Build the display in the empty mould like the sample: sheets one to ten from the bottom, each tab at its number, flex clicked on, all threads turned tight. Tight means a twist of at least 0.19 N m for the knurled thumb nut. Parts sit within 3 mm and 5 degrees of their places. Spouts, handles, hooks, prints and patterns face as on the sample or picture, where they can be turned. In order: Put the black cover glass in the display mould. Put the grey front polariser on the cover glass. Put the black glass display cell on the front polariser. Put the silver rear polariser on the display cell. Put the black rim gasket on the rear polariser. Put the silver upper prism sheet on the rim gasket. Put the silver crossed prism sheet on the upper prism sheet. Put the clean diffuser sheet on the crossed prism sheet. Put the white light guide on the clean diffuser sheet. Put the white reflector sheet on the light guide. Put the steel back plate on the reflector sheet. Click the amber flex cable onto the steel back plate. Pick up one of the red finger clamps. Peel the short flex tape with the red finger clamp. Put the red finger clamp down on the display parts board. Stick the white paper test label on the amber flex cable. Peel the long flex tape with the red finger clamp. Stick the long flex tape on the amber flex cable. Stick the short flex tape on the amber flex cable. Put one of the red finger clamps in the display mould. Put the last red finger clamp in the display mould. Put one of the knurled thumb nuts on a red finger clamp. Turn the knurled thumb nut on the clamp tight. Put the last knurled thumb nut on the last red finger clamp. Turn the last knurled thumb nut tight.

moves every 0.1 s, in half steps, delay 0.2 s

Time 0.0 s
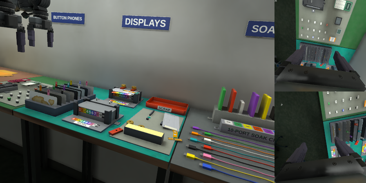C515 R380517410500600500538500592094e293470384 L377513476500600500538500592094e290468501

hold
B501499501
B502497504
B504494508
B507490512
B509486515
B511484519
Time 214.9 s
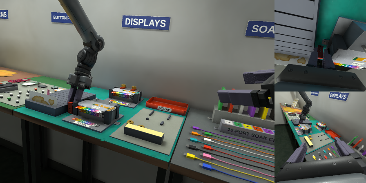C515 R555517348455526586577462552094e628463235 L433570429484592465592501462020e423451409

L482502459
L486502466
L490502476
L490502474
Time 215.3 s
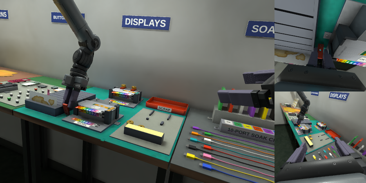C515 R555517348455526586577462552094e628463235 L430570422484592464592501462020e418450406

L489502472
L490500474
L490500474
L490500476
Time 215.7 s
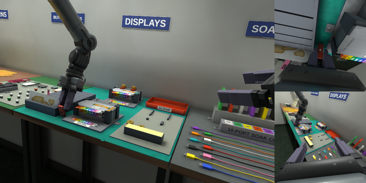C515 R555517348455526586577462552094e628463235 L428570417484592464592501462020e414449403

L491500480
L494502483
L495502489
L496502493
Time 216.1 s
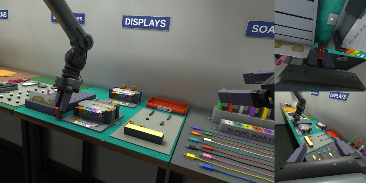C515 R555517348455526586577462552094e628463235 L425570411484592464592501462020e410449400

hold
hold
hold
L503496505489496505500
L508494515479492507500
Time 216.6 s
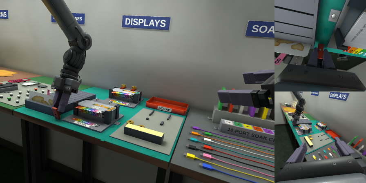C515 R555517348455526586577462552094e628463235 L425570410484592464592501462020e409448399

L515494529471490509500
L514498534469488509500
L516502531473490509500
L514502525477492508500
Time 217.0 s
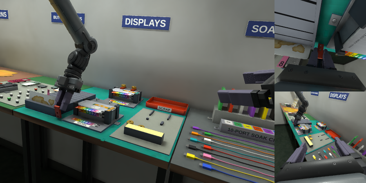C515 R555517348455526586577462552094e628463235 L426569413482585450594500466020e419453406

L511506518
L505510511
L497508503500500502500
hold
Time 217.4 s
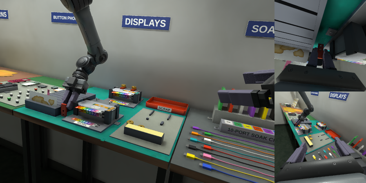C515 R555517348456526586577462552094e628463235 L429570418482575436596500472020e440463413

L501502504
L501502506
L502502508
L502500508
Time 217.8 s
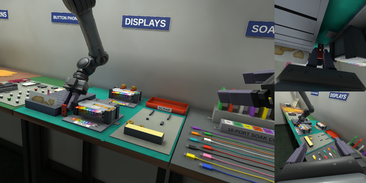C515 R555517348455526586577462552094e628463235 L429571419481575436596500472020e442465413

hold
hold
L500502502
L501502506
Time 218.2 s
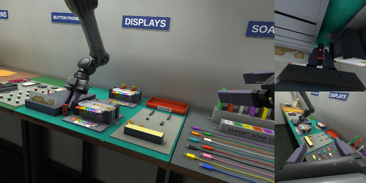C515 R555517348455526586577462552094e628463235 L430571421481575436596501472020e444466414

hold
hold
hold
L503500505
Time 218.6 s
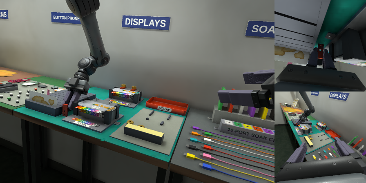C515 R555517348455526586577462552094e628463235 L430571421481574436596500472020e446466414

L504500507504500499500
hold
L502498510
L502496510
L502494510
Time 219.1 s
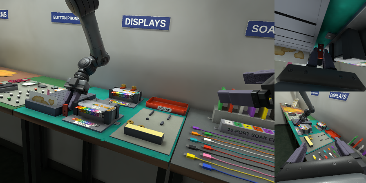C515 R555517348455526586577462552094e628463235 L430571421481574436596501472020e445466414

hold
L504496509
hold
hold
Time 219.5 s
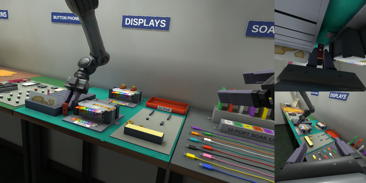C515 R555517348455526586577462552094e628463235 L430570421481574436596501472020e445465414

L502500508
hold
hold
hold
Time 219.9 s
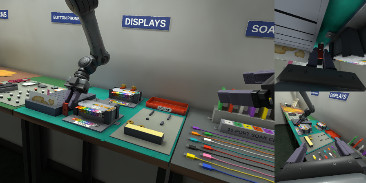C515 R555517348455526586577462552094e628463235 L430570421481574436596501472020e444465414

hold
hold
L500498502
hold
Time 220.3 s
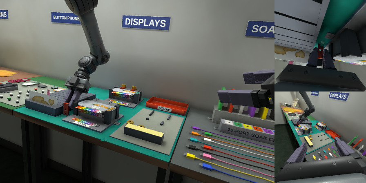C515 R555517348455526586577462552094e628463235 L430570422481575437596500472020e444465414

hold
hold
L500502502
hold
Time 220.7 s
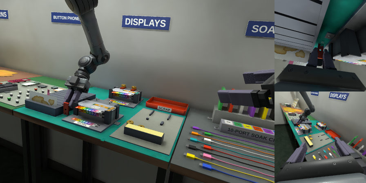C515 R555517348455526586577462552094e628463235 L430569422481575437596501472020e444464414

L502504501
L500504500502500500500
L500504498504500499500
L500502498
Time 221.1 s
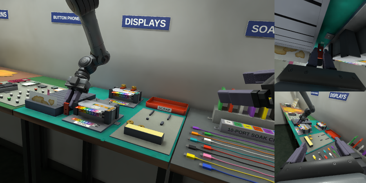C515 R555517348455526586577462552094e628463235 L430570422481575437596501472020e445465414

L499502496
L499502496
hold
hold
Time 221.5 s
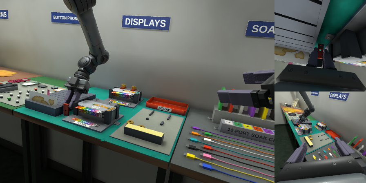C515 R555517348455526586577462552094e628463235 L430570422482576438596501472020e442464414

L500500498
hold
L500500500
hold
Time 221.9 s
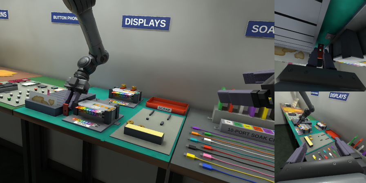C515 R555517348455526586577462552094e628463235 L430571421482576438596501472020e442464414

hold
L500500502
L503500505498498500500
L504500509
L507502511498500500500
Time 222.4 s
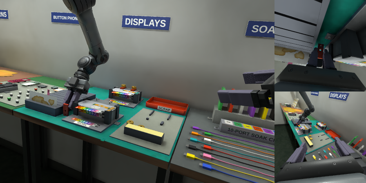C515 R555517348455526586577462552094e628463235 L430570422482576438596501473020e442464414

L504502509498500500500
L504502507e519504504
L502502508e511494503
L502502508
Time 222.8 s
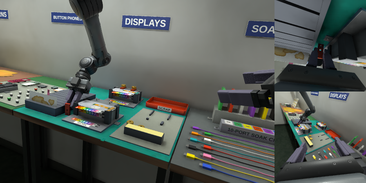C515 R555517348455526586577462552094e628463235 L431571424482575436596500473020e449468414

L504502507
L504502509
hold
hold
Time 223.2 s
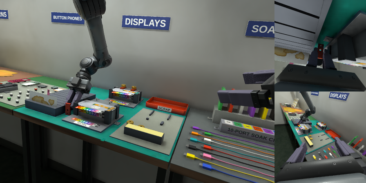C515 R555517348455526586577462552094e628463235 L431571424482574436596501473020e452468414

hold
L502500510
L502498510
L502496510
L504494509
L504494509
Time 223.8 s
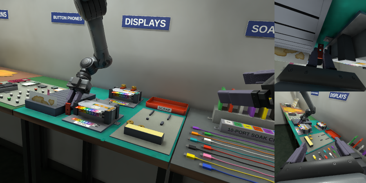C515 R555517348455526586577462552094e628463235 L431571424482574435596501473020e452468414

hold
L502498510
hold
hold
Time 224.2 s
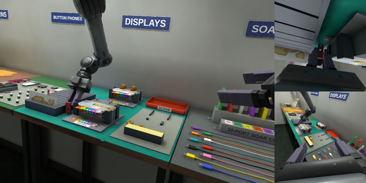C515 R555517348455526586577462552094e628463235 L432570425482575436596500473020e451467415

L500500500
hold
hold
hold
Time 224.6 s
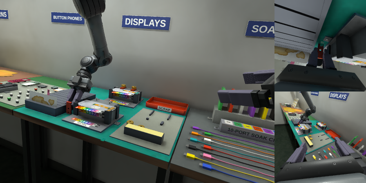C515 R555517348455526586577462552094e628463235 L432569426482575437596500473020e451467415

L500498502
L501496504502500500500
L503496505504500499500
L501496506
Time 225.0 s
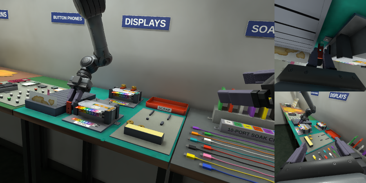C515 R555517348455526586577462552094e628463235 L432569426482575437596500473020e451467415

L503498503
L503500503
L503504503
L500506502
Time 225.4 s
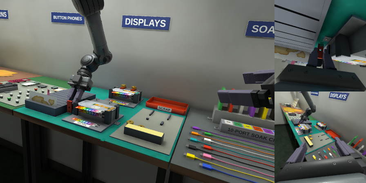C515 R555517348455526586577462552094e628463235 L432569427482576438596501473020e450465415

L500508500
L498508500
hold
L500502500
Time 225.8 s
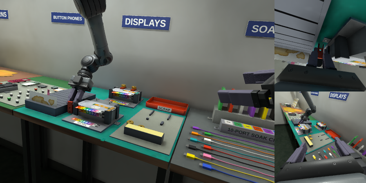C515 R555517348455526586577462552094e628463235 L432569427483576438596500473020e452467415

hold
hold
hold
L500500498500502500500
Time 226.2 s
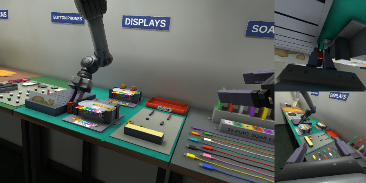C515 R555517348455526586577462552094e628463235 L432570427482576438596501473020e452468415

L499500496500504500500
L499500496500504500500
L499500494500504500500
L497500497500504500500
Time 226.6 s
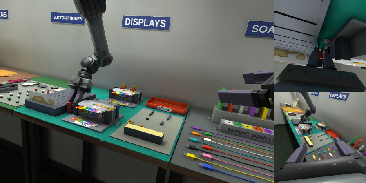C515 R555517348455526586577462552094e628463235 L432570427482576438596500472020e451467415

L499500496500504500500
L500500498500504500500
L500502498
hold
